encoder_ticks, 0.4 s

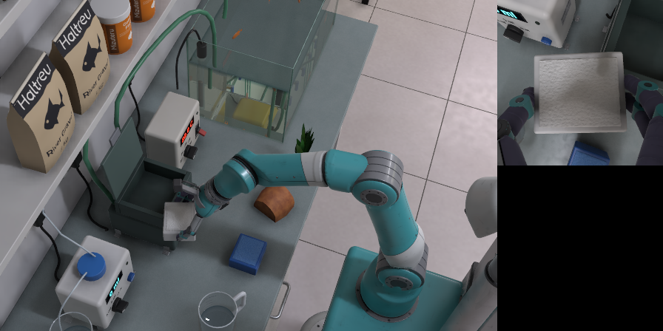R joints -5 15 100 8 37 52, 541 82 199, 54 21 -82, 37 -93 1, 75, tips 0 -46 123, 10 44 123, -10 44 123. Torso joints 525. Camera 188 786 1526, 16 -55 -82, -94 -35 4
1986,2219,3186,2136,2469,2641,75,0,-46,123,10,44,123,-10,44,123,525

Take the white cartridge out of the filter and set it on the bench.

1957,2231,3350,2432,2341,2327,60,0,-30,123,10,32,123,-10,31,123,525
